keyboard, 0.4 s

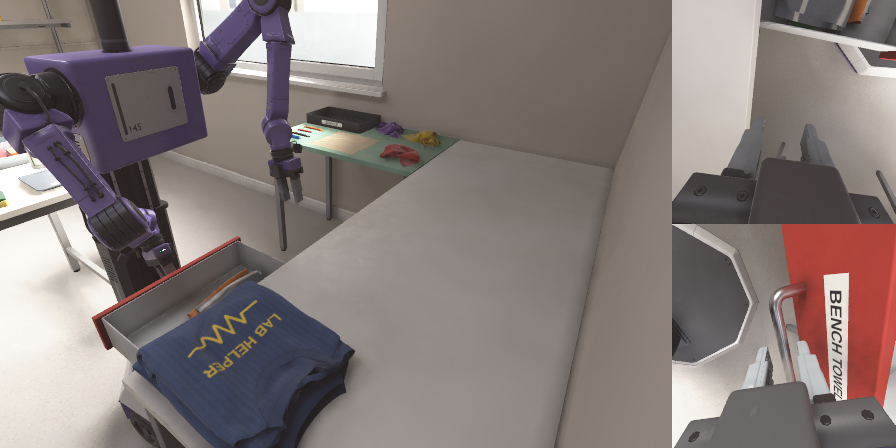R -496 736 898, 38 88 -28, 72 -47 -52, 31. L -134 514 1043, 17 98 -12, -80 21 57, 43. Base. Camera 1416, 0 50 86, 100 0 0

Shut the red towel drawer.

R> d6 f13 s4
